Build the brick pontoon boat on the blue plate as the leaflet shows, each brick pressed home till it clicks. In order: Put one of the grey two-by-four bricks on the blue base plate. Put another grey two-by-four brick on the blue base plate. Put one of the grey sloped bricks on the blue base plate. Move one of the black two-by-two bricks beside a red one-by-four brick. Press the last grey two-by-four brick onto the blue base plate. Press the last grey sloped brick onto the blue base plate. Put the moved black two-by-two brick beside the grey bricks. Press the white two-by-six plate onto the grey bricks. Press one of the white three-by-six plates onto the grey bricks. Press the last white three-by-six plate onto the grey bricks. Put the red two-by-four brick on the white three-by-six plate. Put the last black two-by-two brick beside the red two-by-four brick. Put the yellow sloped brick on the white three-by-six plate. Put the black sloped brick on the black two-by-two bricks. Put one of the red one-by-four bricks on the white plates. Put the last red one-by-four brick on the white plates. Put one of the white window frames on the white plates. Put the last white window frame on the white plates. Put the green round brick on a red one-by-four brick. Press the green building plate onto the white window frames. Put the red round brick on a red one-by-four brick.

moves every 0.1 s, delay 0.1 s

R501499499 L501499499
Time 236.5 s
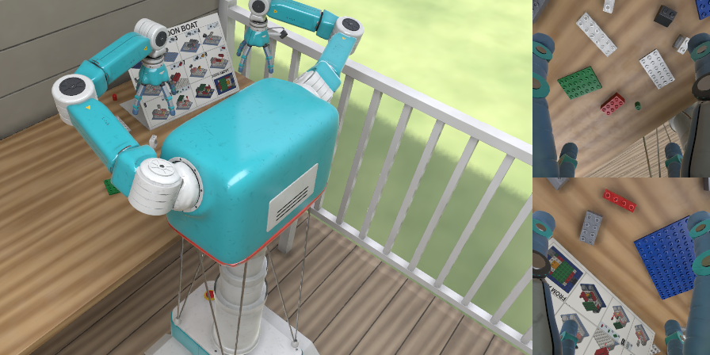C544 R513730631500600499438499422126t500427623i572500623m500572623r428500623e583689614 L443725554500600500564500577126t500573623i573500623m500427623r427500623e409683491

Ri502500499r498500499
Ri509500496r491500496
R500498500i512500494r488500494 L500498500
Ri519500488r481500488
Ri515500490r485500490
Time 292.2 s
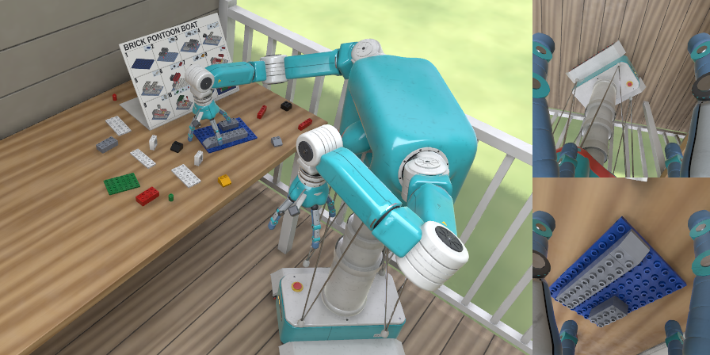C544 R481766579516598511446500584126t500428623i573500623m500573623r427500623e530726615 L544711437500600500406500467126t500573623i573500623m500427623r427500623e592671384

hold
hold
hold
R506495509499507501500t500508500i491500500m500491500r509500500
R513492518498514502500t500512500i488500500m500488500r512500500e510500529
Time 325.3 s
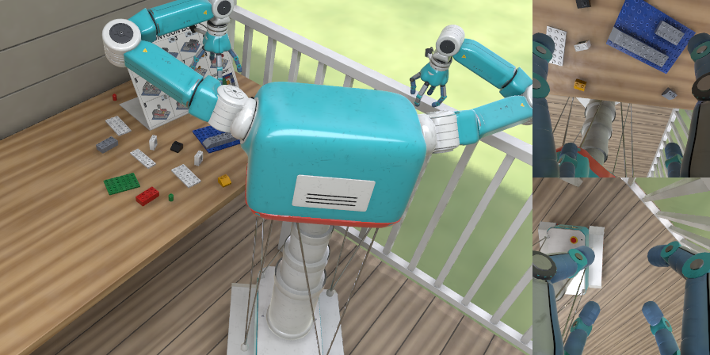C544 R646718581499599512578509437062t500462623i538500623m500537623r462500623e707689541 L483711580500600500476500597126t500573623i573500623m500427623r427500623e426671539

R501500501 L501499502
hold
hold
R500498499 L500499499
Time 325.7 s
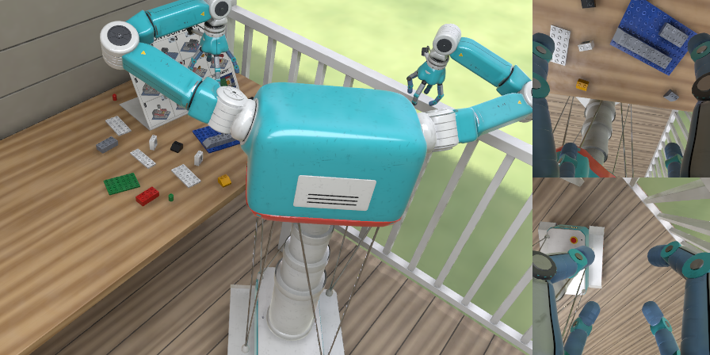C544 R645718582499599512579509439062t500462623i538500623m500537623r462500623e706689544 L482711579500600500474500597126t500573623i573500623m500427623r427500623e426671536

hold
hold
hold
hold
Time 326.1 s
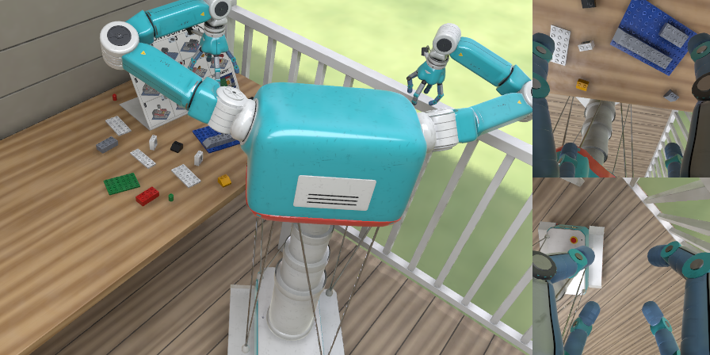C544 R645718583498599512579509439062t500462623i538500623m500537623r462500623e706689544 L482711579500600500474500597126t500573623i573500623m500427623r427500623e426671535

B500500500
Li503500499r497500499
Li510500495r490500495
Li515500492r485500492
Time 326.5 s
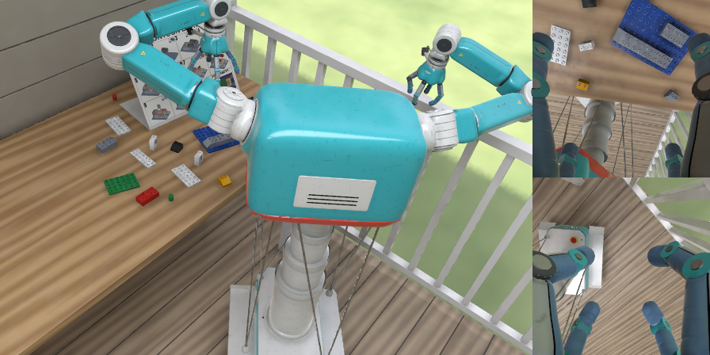C544 R645718582498599512579509439062t500462623i538500623m500537623r462500623e706689544 L482711579500600500474500597126t500573623i576500622m500427623r424500622e426671535

Li514500492r486500492
Li511500493r489500493
Li509500493r491500493
Li507500494r493500494
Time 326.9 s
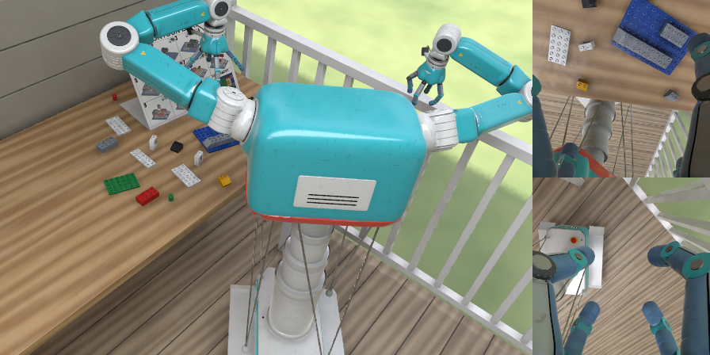C544 R645718583498599512579509439062t500462623i538500623m500537623r462500623e706689544 L482711579500600500474500597126t500573623i590500614m500427623r410500614e426671535

hold
hold
L493503498500497499500
L483508496501494498500i501500499r499500499
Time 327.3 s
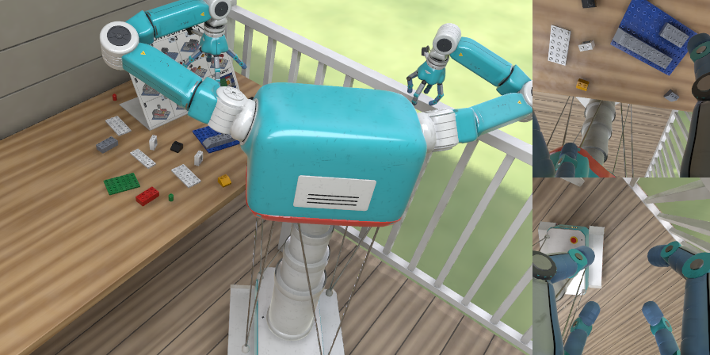C544 R645718583498599512579509439062t500462623i538500623m500537623r462500623e706689544 L482711579500600500474500597126t500573623i596500609m500427623r404500609e426671535

L472515494501492498500
L464519493501492498500t500497500m500503500
L459522493501492498500t500489500m500511500
L457524492501492498500t500488500m500512500
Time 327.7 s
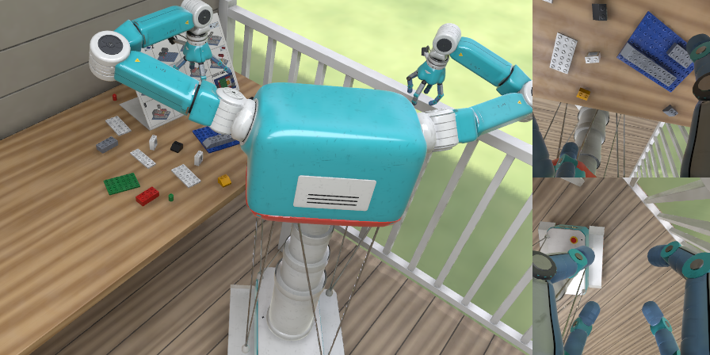C544 R645718583498599512579509439062t500462623i538500623m500537623r462500623e706689544 L467720577504600501461500592123t500568624i596500608m500432624r404500608e421670518

L456524492501492498500t500490500m500511500
L456524492502492499500t500493500m500511500
L455524492502492499500t500494500m500511500
L456524492501492498500t500495500m500511500
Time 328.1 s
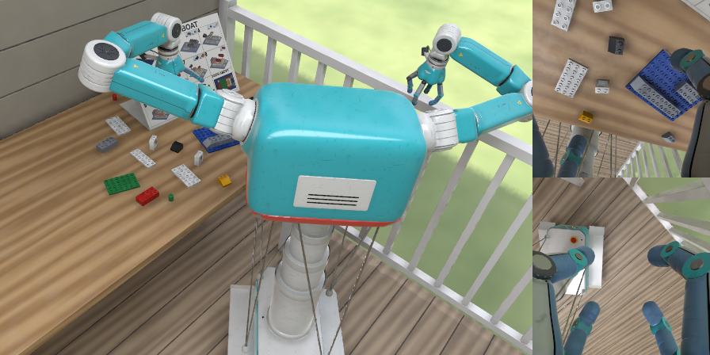C544 R645718583498599512579509439062t500462623i538500623m500537623r462500623e706689544 L448731574507600504450500587097t500556624i596500608m500446624r404500608e422667503

L456524492501492498500t500494500m500511500
L456524492502492499500t500493500m500511500
L457524492502492499500t500492500m500512500
L457524492501492499500t500492500m500512500
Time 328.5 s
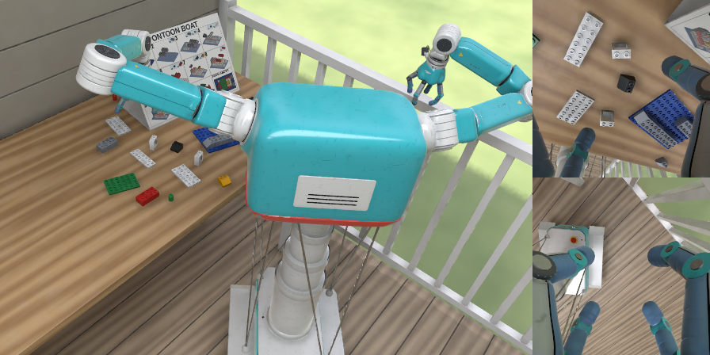C544 R645718583498599512579509439062t500462623i538500623m500537623r462500623e706689544 L429742571509599507440500580076t500548624i596500608m500459624r404500608e424665498

L456524492501492499500t500493500m500512500
L457525492502492498500t500492500m500506500
L458526492502492498500t500488500m500505500
L459527492502492499500t500488500
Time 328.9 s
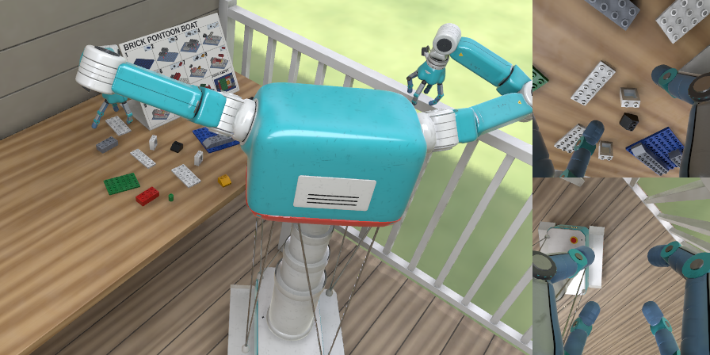C544 R645718583498599512579509439062t500462623i538500623m500537623r462500623e706689544 L412752568511599509432501573058t500540624i596500608m500468624r404500608e423666499

L464531494502492499500t500494498i499500501m500511497r501500501
L472534495502492499500t500498499i500500501m500501499r500500501
L484531497502493500500t500498500m500499500
L494524498502494500500
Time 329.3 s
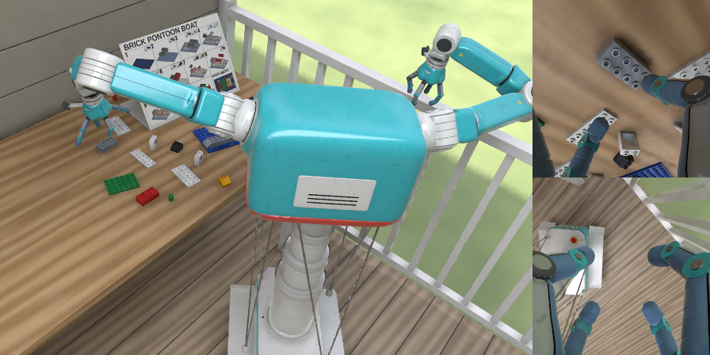C544 R645718583498599512579509439062t500462623i538500623m500537623r462500623e706689544 L398767566512598513424501565044t500531623i597500608m500474622r403500608e421672505

L499514499501496500500
Li502500499r498500499
hold
Li501500499
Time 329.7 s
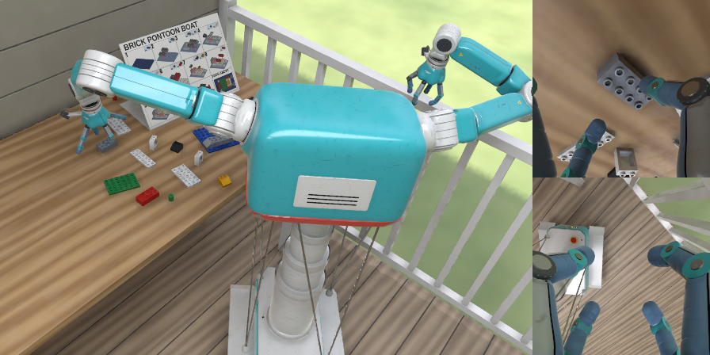C544 R645718583498599512579509439062t500462623i538500623m500537623r462500623e706689544 L397772566511598515421500561045t500529623i595500610m500471623r405500610e420674508

Li501500499r499500499
hold
hold
L501499501
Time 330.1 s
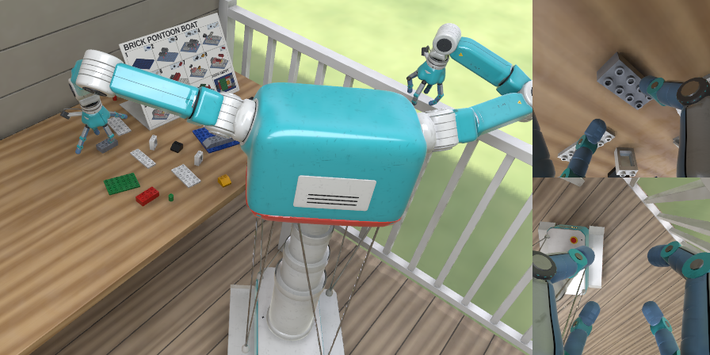C544 R645718583498599512579509439062t500462623i538500623m500537623r462500623e706689544 L398772566511598515421500561045t500529623i596500608m500471623r404500608e420674508

hold
hold
hold
L501504505
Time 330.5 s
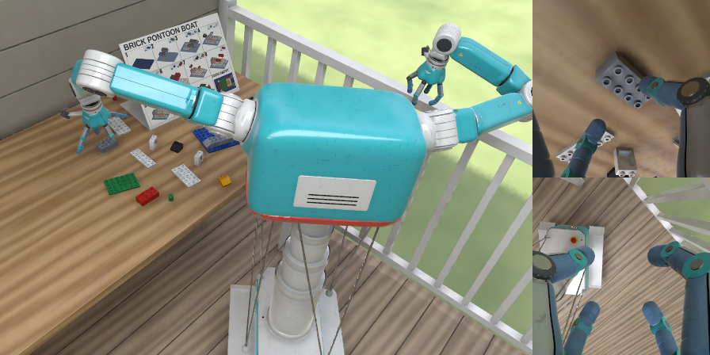C544 R645718583498599512579509439062t500462623i538500623m500537623r462500623e706689544 L398772566511598515421500561045t500529623i596500608m500471623r404500608e420675508

L503510510500501499500
L502515510
L501517506t500496500m500504500
L501515502t500495500m500505500
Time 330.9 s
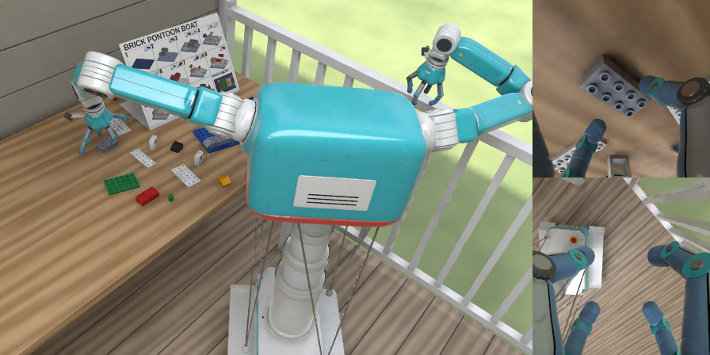C544 R645718583498599512579509439062t500462623i538500623m500537623r462500623e706689544 L399777570512598515421501562045t500529623i596500608m500471623r404500608e419678511

L500510500t500495500m500505500
L500505499t500495500m500505500
Lt500495500m500505500
Lt500495500m500505500
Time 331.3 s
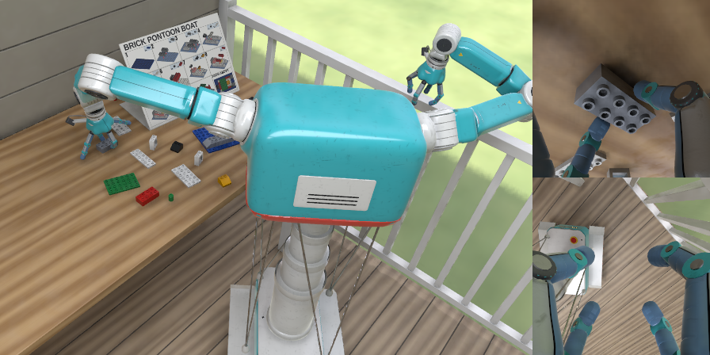C544 R645718583498599512579509439062t500462623i538500623m500537623r462500623e706689544 L399781570512598515421500562032t500523623i596500608m500477623r404500608e418681514

L500499500t500495500m500505500
Lt500497499m500504499
Lt500495497i497500503m500509496r503500503
Lt500491495i495500504m500514493r505500504
Li495500504r505500504
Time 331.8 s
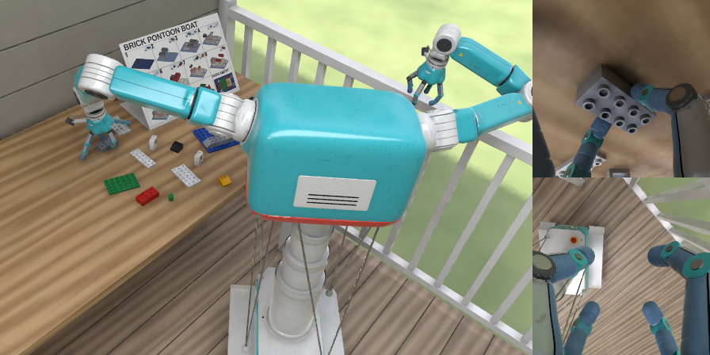C544 R645718583498599512579509439062t500462623i538500623m500537623r462500623e706689544 L399781570512598515421500562027t500520623i594500610m500480623r405500610e418681514

L500497499t500488495i495500504m500517492r505500504
L500487499t500480489i495500504m500528483r505500504
L502475500500501500500t500474482i495500504m500536473r505500504
L511465503500502500500t500474483i494500504r506500504
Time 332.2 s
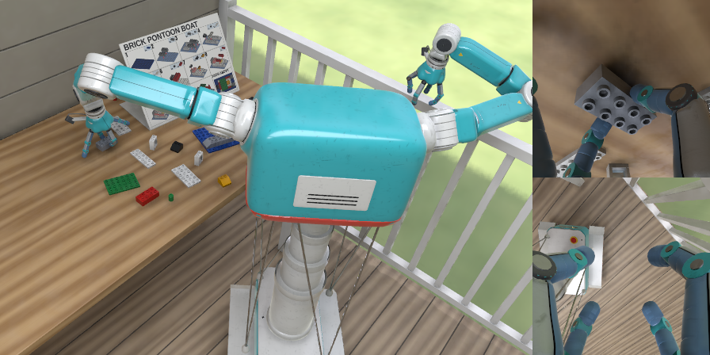C544 R645718583499599512579509439062t500462623i538500623m500537623r462500623e706689544 L399778570512598515421500562025t500519623i589500614m500480623r411500614e419680513

L522462508500504500500t500474483i494500504m500537472r506500504
L535471513500505500500i495500503r505500503
L545483516500505500500i495500503r505500503
L551493518500505500500
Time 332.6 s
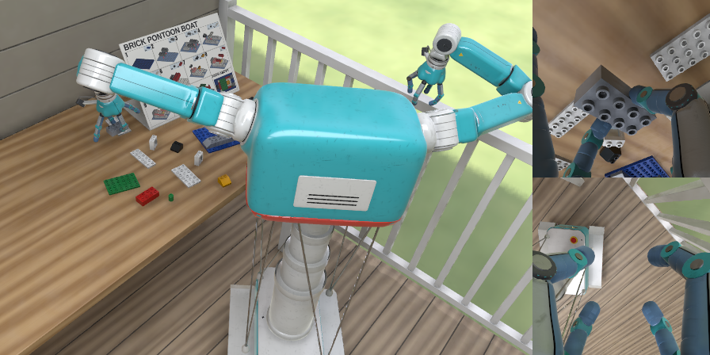C544 R645718583499599512579509439062t500462623i538500623m500537623r462500623e706689544 L413764575513598514426500567025t500518622i582500619m500480623r418500619e420673508

L552498519500505500500i497500502r504500502
L552499519500505499500
L552499519500505499500
L552499519500505499500i500500499r502500501e499509522
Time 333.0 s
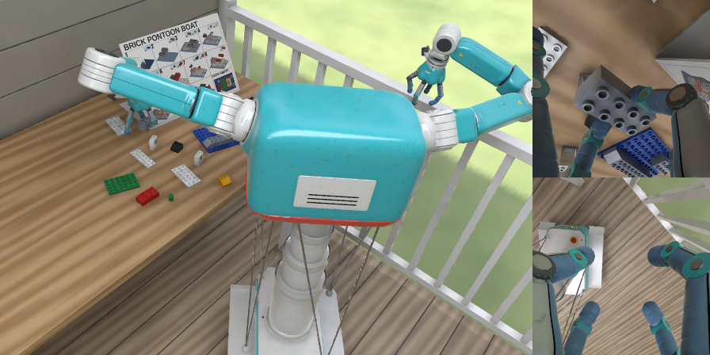C544 R645718583499599512579509439062t500462623i538500623m500537623r462500623e706689544 L433764582514598513431500572025t500518622i580500620m500480623r421500621e420675511

L553499518500505499500e501509528
L553499519500505500500
L552500518500505500500t500475484i497500501r502500501
L552500519501505500500
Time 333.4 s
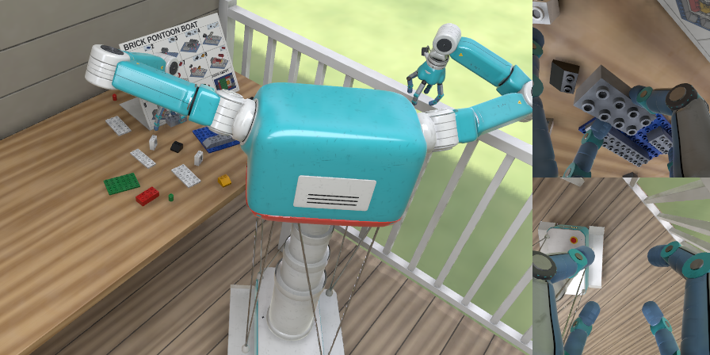C544 R645718583498599512579509439062t500462623i538500623m500537623r462500623e706689544 L456764590515598512436501577025t500518622i579500620m500480623r422500621e420679523

L552501518500505500500
L548506517500504499500
L541513514500504499500
L525518508500504500500
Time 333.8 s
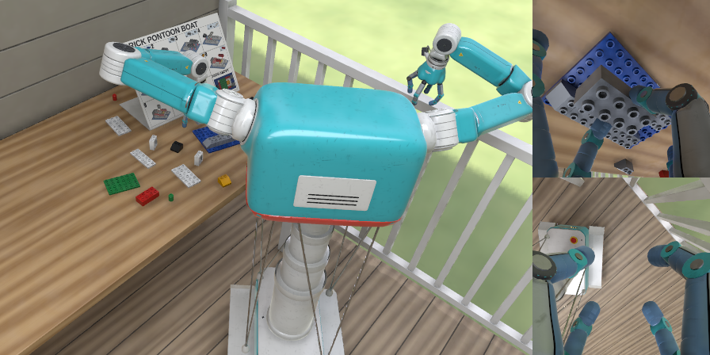C544 R645718583498599512579509439062t500462623i538500623m500537623r462500623e706689544 L479767598516598510443501582025t500518622i576500621m500480623r424500622e425688542

L510519503500504500500
L502512500
hold
hold
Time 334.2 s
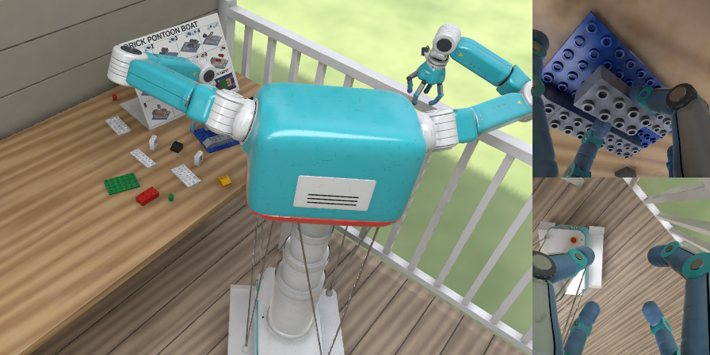C544 R645718583498599512579509439062t500462623i538500623m500537623r462500623e706689544 L482773599517598510446501584025t500518622i576500621m500480623r424500622e427692546

hold
hold
L501501501500501500500
L503503503499502500500
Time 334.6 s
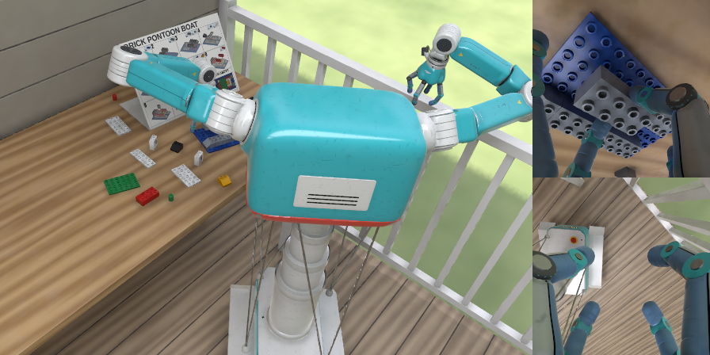C544 R645718583498599512579509439062t500462623i538500623m500537623r462500623e706689544 L482773599517598510446501584025t500518622i576500621m500480623r424500622e426692546

L503506502
L501507500e502501504
L500508499
L500507500
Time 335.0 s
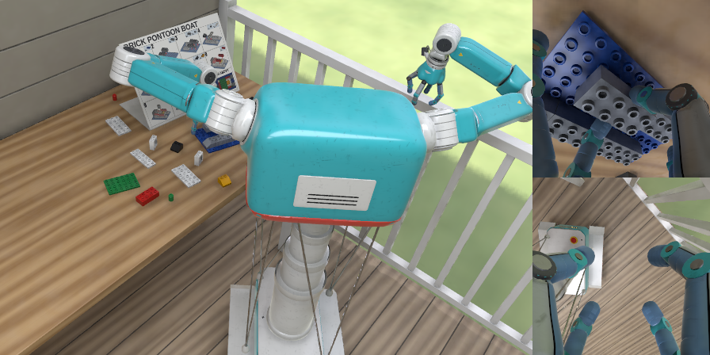C544 R645718583498599512579509439062t500462623i538500623m500537623r462500623e706689544 L483776600517598508447502585025t500518622i576500621m500480623r424500622e428693548

L501507500
L500504500
L500501499
hold
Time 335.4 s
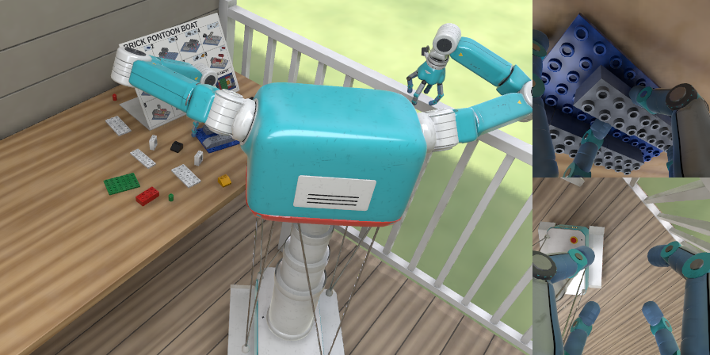C544 R645718583498599512579509439062t500462623i538500623m500537623r462500623e706689544 L483779600517598509447502585025t500518622i576500621m500480623r424500622e428694549

hold
L500503499
L500506499
L500509499
